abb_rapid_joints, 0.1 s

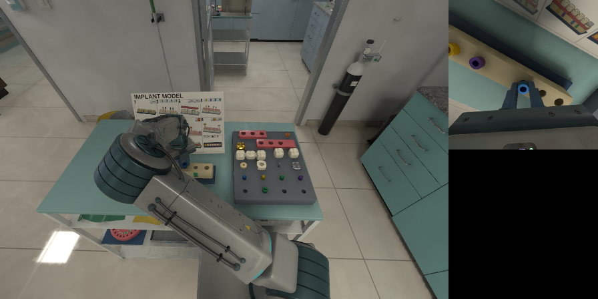R joints -71 55 -54 96 53 58 145, 501 314 81, -1 0 -100, 53 -85 -1, 21. Torso joints 587. Base. Camera 2 149 736, 66 -1 -75, -2 -100 0
MoveAbsJ [-70.8,55.3,-54.0,96.4,52.7,57.6,145.3], vmax, fine, tool0;
g_MoveTo 20.7;
Set_torso [587.1];
Set_base [0.0,0.0,0.0];

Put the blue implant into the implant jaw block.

MoveAbsJ [-70.8,55.4,-54.0,96.4,52.8,57.5,145.5], vmax, fine, tool0;
g_MoveTo 32.7;
